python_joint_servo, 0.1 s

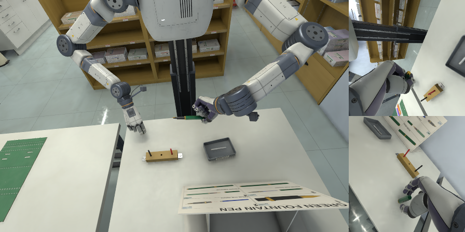R joints -7 61 -48 117 2 -35 50, 329 -240 42, 0 0 -100, 91 40 0, 31, tips 15 24 124, 24 70 126, 6 70 126, -10 40 66, -21 39 60. L joints 59 36 -78 92 -69 78 31, 439 43 210, 13 -65 -75, 99 1 16, 0, tips 36 -57 108, 21 -42 63, 5 -40 64, -10 -37 59, -22 -37 55. Torso joints 907. Base. Camera 863 4 755, -64 -7 -76, 2 99 -11
right.servo_j([-0.122, 1.063, -0.843, 2.047, 0.032, -0.614, 0.871])
right.gripper.move(0.031)
right.move_thumb(0.015, 0.024, 0.124)
right.move_index(0.024, 0.070, 0.126)
right.move_middle(0.006, 0.070, 0.126)
right.move_ring(-0.010, 0.040, 0.066)
right.move_little(-0.021, 0.039, 0.060)
left.servo_j([1.024, 0.625, -1.353, 1.611, -1.212, 1.355, 0.543])
left.gripper.move(0.000)
left.move_thumb(0.036, -0.057, 0.108)
left.move_index(0.021, -0.042, 0.063)
left.move_middle(0.005, -0.040, 0.064)
left.move_ring(-0.010, -0.037, 0.059)
left.move_little(-0.022, -0.037, 0.055)
torso.move(0.907)
base.move(0.000, 0.000, 0.000)

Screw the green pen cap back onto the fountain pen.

right.servo_j([-0.123, 1.064, -0.843, 2.048, 0.032, -0.615, 0.872])
right.gripper.move(0.026)
right.move_thumb(0.015, 0.027, 0.124)
right.move_index(0.024, 0.066, 0.126)
right.move_middle(0.006, 0.066, 0.126)
right.move_ring(-0.010, 0.040, 0.065)
right.move_little(-0.021, 0.038, 0.059)
left.move_thumb(0.029, -0.081, 0.079)
left.move_index(0.020, -0.039, 0.063)
left.move_ring(-0.010, -0.038, 0.059)
left.move_little(-0.022, -0.038, 0.054)
